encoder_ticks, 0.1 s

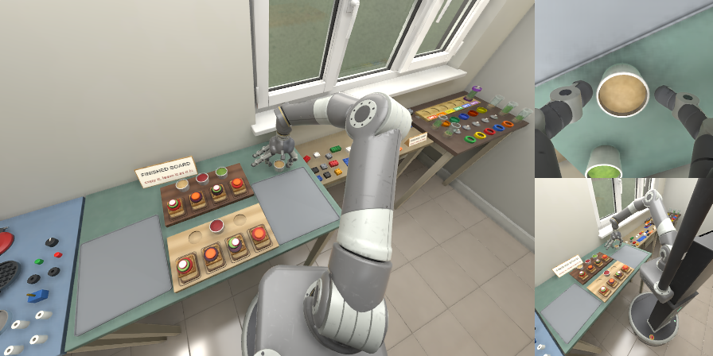R joints 16 53 40 85 -53 64 -73, 678 126 39, 0 5 -100, 2 100 5, 67, tips 0 -46 176, 30 124 157, 0 44 178, -30 124 158. Torso joints 766. Base. Camera 15 160 778, 61 2 -79, 4 -100 0
2227,2654,2503,3016,1446,2772,1220,67,0,-46,176,30,124,157,0,44,178,-30,124,158,766,0,0,2048

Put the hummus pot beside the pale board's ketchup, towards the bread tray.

2229,2656,2507,3017,1441,2771,1225,68,0,-47,176,30,125,157,0,45,178,-30,124,158,766,0,0,2048
